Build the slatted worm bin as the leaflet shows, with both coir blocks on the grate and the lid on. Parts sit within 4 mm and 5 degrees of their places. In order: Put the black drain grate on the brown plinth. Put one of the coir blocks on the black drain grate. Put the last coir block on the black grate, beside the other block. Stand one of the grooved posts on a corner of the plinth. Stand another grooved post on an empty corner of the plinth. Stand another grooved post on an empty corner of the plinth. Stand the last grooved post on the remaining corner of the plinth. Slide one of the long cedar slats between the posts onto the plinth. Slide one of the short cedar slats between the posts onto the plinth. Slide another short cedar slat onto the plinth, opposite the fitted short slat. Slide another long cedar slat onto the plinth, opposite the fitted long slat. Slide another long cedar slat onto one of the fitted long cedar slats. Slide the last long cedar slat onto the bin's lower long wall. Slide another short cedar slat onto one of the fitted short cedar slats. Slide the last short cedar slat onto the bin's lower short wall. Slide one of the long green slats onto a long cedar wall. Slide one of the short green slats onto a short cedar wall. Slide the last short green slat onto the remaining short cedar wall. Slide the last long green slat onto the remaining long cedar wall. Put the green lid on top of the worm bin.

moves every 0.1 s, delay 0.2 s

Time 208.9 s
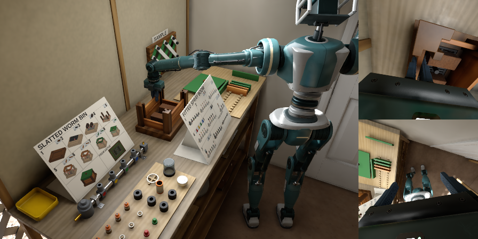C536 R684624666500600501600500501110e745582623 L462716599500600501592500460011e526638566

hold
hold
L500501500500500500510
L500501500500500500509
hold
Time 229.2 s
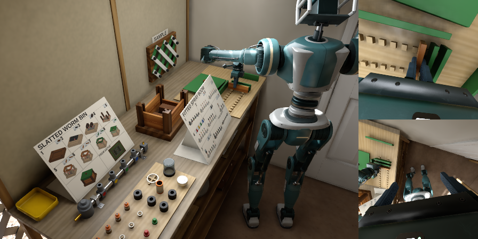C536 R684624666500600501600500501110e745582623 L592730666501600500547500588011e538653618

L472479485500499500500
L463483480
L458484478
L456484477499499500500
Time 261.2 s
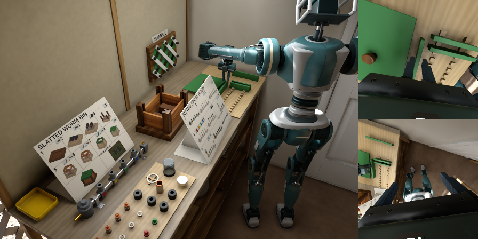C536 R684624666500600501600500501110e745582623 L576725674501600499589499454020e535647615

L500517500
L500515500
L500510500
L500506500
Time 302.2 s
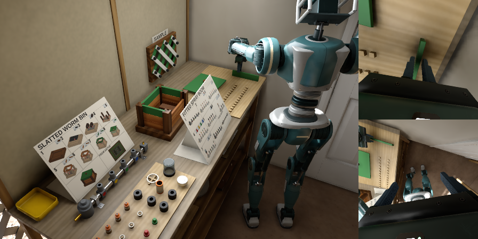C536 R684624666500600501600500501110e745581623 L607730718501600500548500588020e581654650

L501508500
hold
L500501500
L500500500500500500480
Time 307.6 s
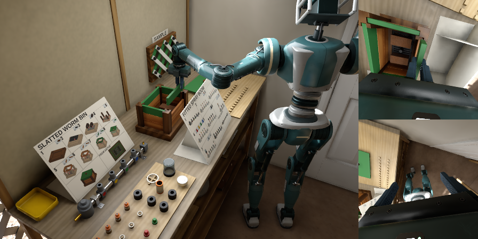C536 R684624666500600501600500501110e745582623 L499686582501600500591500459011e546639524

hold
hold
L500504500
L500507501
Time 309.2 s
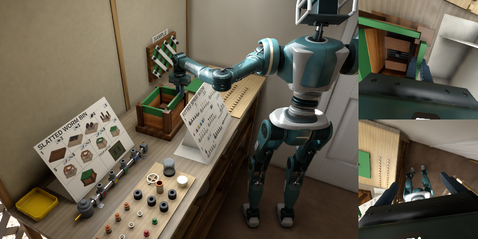C536 R684624666500600501600500501110e745582623 L499700583500600500591500459011e546643524

L500506500
L500503500
hold
hold
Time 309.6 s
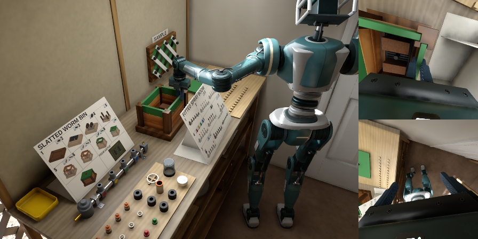C536 R684624666500600501600500501110e745582623 L499704583501600500591500459011e546644524

L500500500500500500510
L500500500500500500509
hold
hold
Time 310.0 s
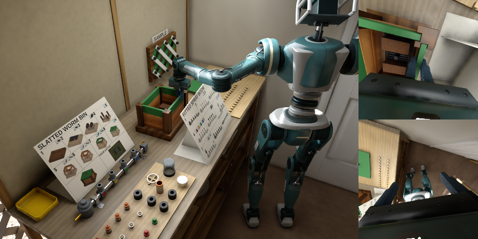C536 R684624666500600501600500501110e745582623 L499704583501600500591500459017e546644524

L500499500
L500492500
L501484502
L503482506500499500500
L506484512500498500500e495499506
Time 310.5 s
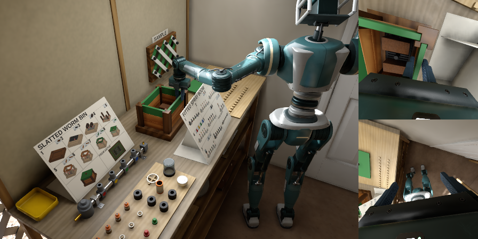C536 R684624666500600501600500501110e745582623 L499703583500600500591500459020e546643524

L510488523500495500500e491502511
L514493534500493500500
L518498541500493500500
L519500544500492500530
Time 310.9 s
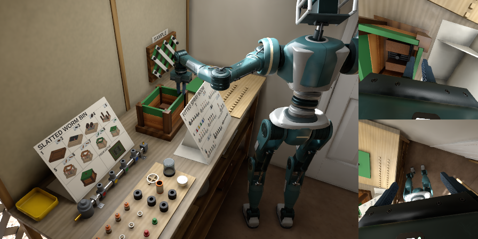C536 R684624666500600501600500501110e745581623 L501696588501600500593500463020e544642527

L520504545500491500500e482501528
L520508544500492500500e483502529
L519510545501492500500e483500534
L519511544500491500500e485501534
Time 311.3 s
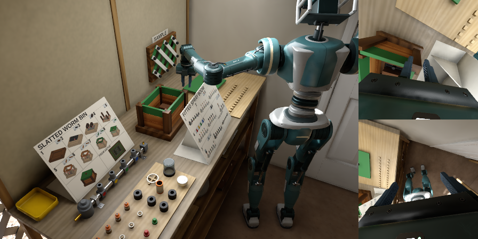C536 R684624666500600501600500501110e745582623 L510696607501600499597499474032e536641537

L520511545500491500500
L520510545501491500500
L520511545501491500500
L520511545500492500500
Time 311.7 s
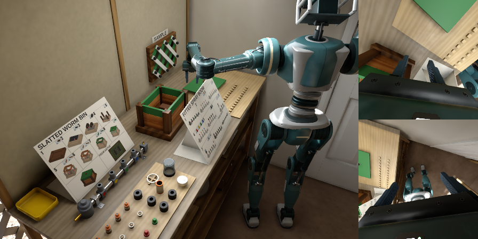C536 R684624666500600501600500501110e745581623 L518701627501600499599499487050e529641553

L520511545500492500500
L520511545501491500500
L520511544501491500500
L520511545500492500500
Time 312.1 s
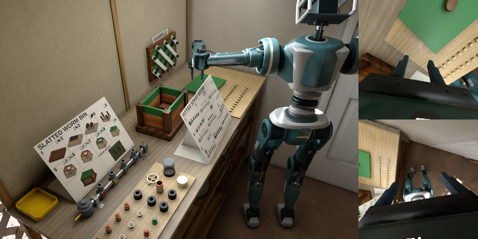C536 R684624666500600501600500501110e745582623 L527706647501600499600499500050e525640573

L519511545500492500500
L519511545501491500500
Re499500500 L518512540501492500500e513500542
L515513533500494501500
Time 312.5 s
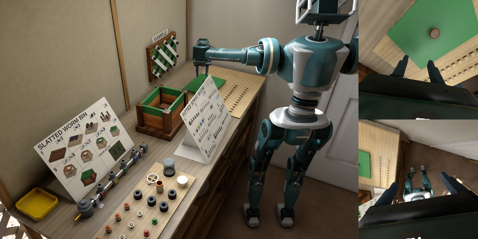C536 R684624666500600501600500501110e745581623 L535711667501600499599499514050e527640594

L509512522501496501500
L504512510
L501511504
L500510501500500500500
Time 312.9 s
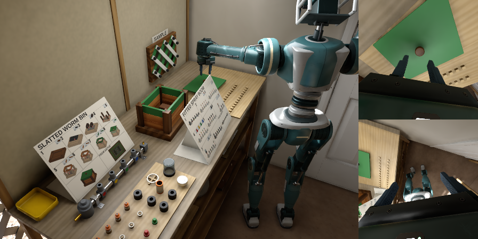C536 R684624666500600501600500501110e745582623 L542716681501600499597499524050e532641610

L500509500
L500508500
L500505500
L500503500
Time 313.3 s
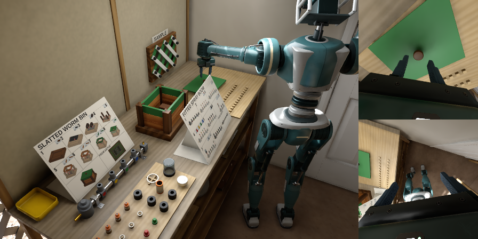C536 R684624666500600501600500501110e745582623 L542721682501600499597499524050e533642611

hold
hold
hold
L500504500
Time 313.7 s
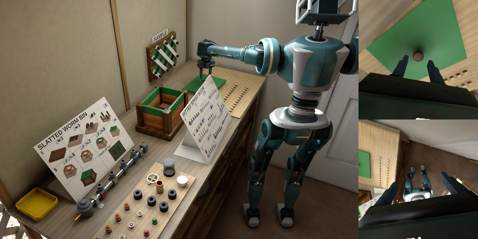C536 R684624666500600501600500501110e745582623 L542723682501600500597499524050e533643612

L500509500
L500515500
L500519500
L500519500
L500517500
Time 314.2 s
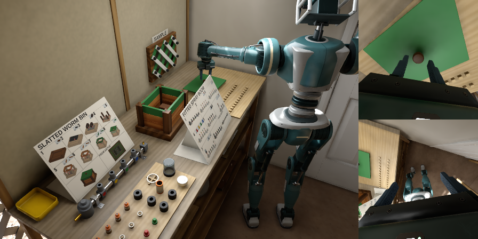C536 R684624666500600501600500501110e745582623 L542726682501600499597499524050e534644613

L500512500
L500506500
L500502500
hold
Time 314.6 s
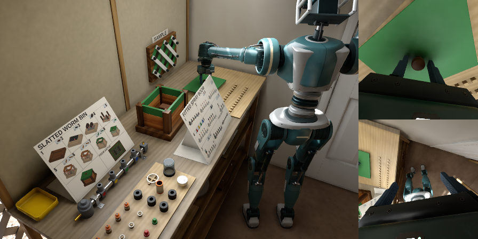C536 R684624666500600501600500501110e745582623 L542733682501600499597499524050e535647615

L500500500500500500460
L500500500500500500460
L500500500500500500460
L500500500500500500461
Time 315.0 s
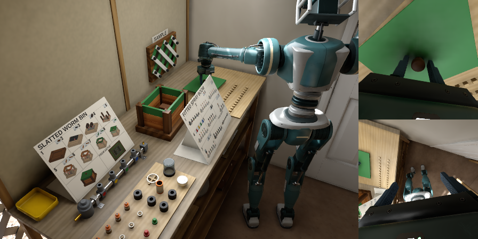C536 R684624666500600501600500501110e745582623 L542734682501600500597499524044e535647615

hold
hold
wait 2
L500492499
L499484498
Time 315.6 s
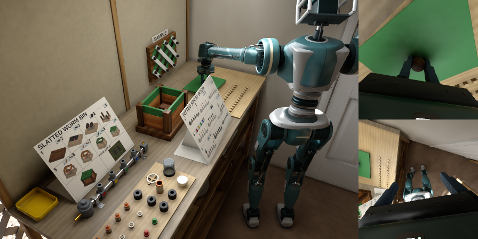C536 R684624666500600501600500501110e745582623 L542734682501600500597499524031e535647615

L494476492
L488470483500499500500
L483469474
L479470468500499500500
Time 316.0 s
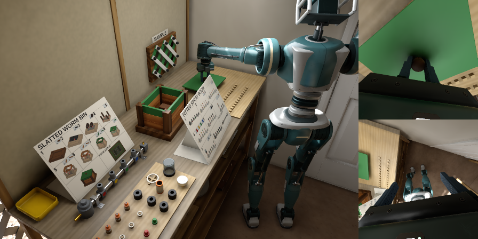C536 R684624666500600501600500501110e745582623 L540727679501600500597499524031e533645611

L478471466500499500500
L478469465500498499500
L478470466
L478471466500499500500
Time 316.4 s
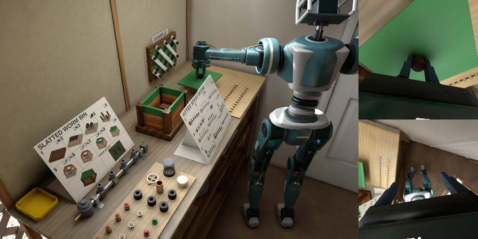C536 R684624666500600501600500501110e745582623 L531713665501600500597499526031e527641595

L477471466
L478471466499499500500
L478470466499498500500
L477472465500498500500e504505468
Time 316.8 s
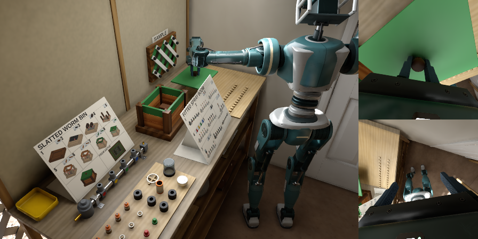C536 R684624666500600501600500501110e745582623 L521701650501600500596499527031e525639577

L476476464e504506470
L476481463500499500500e505505472
L474486461e507506471
L474491460500498500500
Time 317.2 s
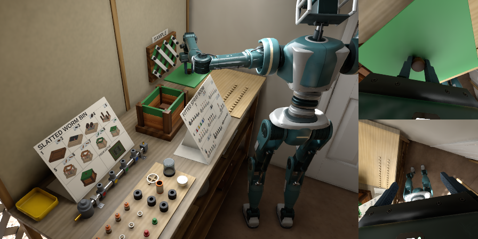C536 R684624666500600501600500501110e745582623 L511690635501600500596499529031e526641563

L473493459
L472493458499498500500
L473493458
L474494458500498500500
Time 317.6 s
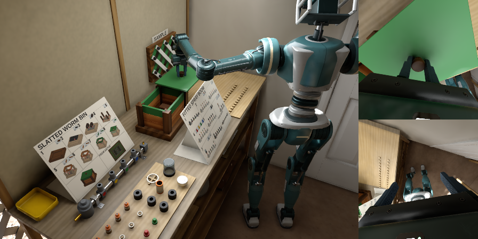C536 R684624666500600501600500501110e745581623 L500686617501600501595499531031e530643550

L473493459
L473493458
L473494459500498501500e506487486
L474494460e507483489
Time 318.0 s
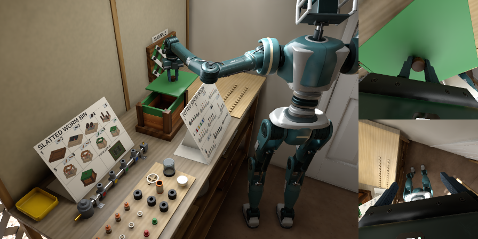C536 R684624666500600501600500501110e745581623 L488683598501600501594499533031e534642542

L478497467e503492494
L484501474499499500500
L491506485
L495507493
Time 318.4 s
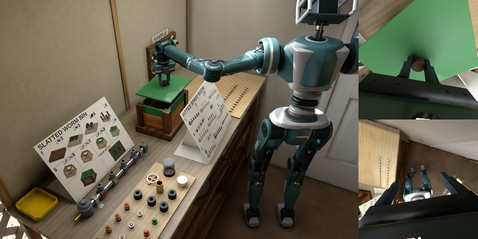C536 R684624666500600501600500501110e745581623 L477682582500600501594499535031e536638537

L498508498
L500508500
L501508500
L501507500
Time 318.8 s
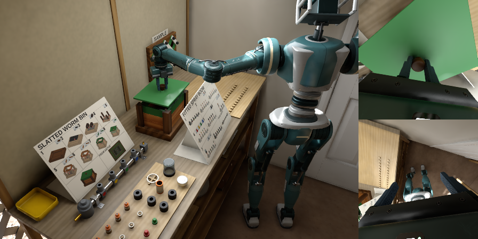C536 R684624666500600501600500501110e745581623 L475686579501600500594499535031e536638537

L500504500
L500502500
hold
hold
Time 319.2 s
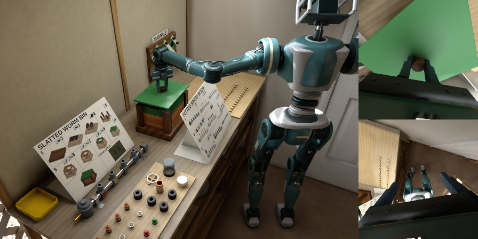C536 R684624666500600501600500501110e745581623 L475688579501600500594499535031e536639536

hold
L500503500
L500508500
L501510500
L501510500
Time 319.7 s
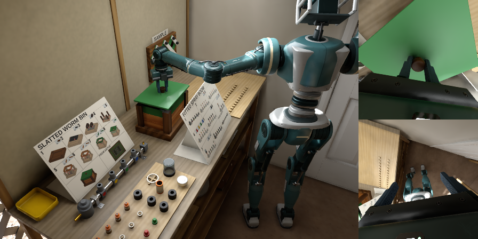C536 R684624666500600501600500501110e745581623 L475689579500600500594500535031e537639536

L500508500
L500506500
hold
hold
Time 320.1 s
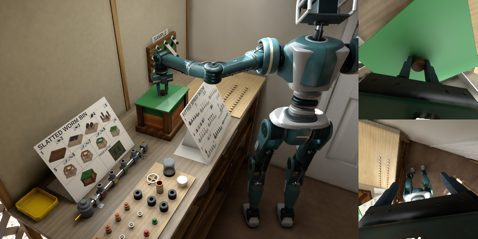C536 R684624666500600501600500501110e745581623 L475694579501600500594499535031e537640536

L500500500
hold
L500501500500500500517
hold
hold
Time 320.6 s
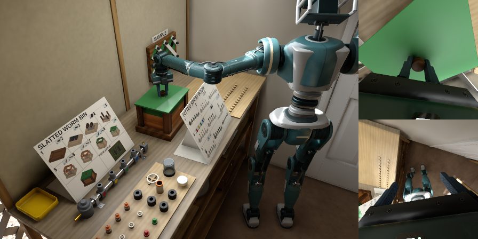C536 R684624666500600501600500501110e745581623 L475695579500600500594500535031e537640536

hold
L500498500
L500490500
L501480500e501498499
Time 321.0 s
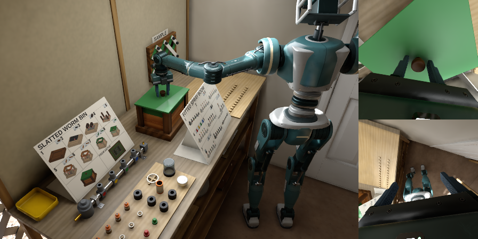C536 R684624666500600501600500501110e745581623 L475695579500600500594500535048e537640536

L507470500e502496496
Re500500500 L515464499e505492492
L527464498e510485485
L536469499500500500532e516482479
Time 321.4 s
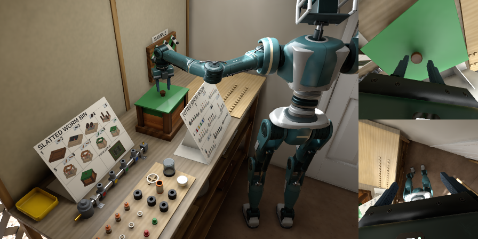C536 R684624666500600501600500501110e745581623 L478685579500600500594500535048e537639535

L533476499e515484482
L524484499e510488489
L513492500e505491495
L504498500e501497499
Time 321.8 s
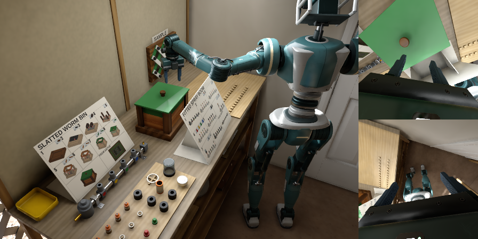C536 R684624666500600501600500501110e745582623 L491672579499600500594501535066e543632528

hold
hold
hold
hold
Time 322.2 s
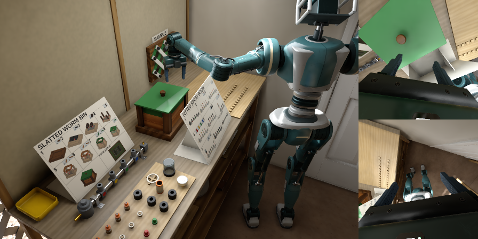C536 R684624666500600501600500501110e745582623 L493671579500600500594500535080e545630526

hold
hold
hold
hold
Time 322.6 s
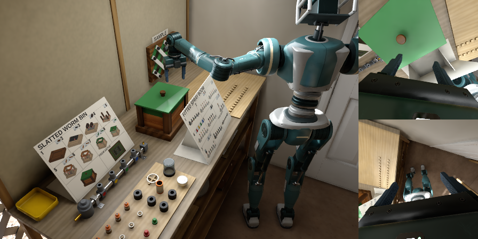C536 R684624666500600501600500501110e745582623 L493671579500600500594500535080e544630526

hold
hold
hold
hold
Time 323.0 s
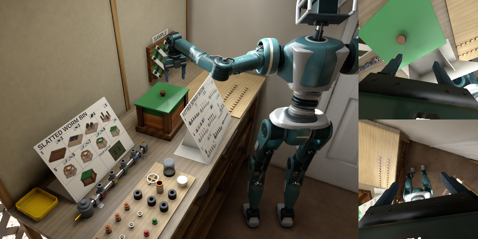C536 R684624666500600501600500501110e745582623 L493671579500600500594500535080e544630526

done
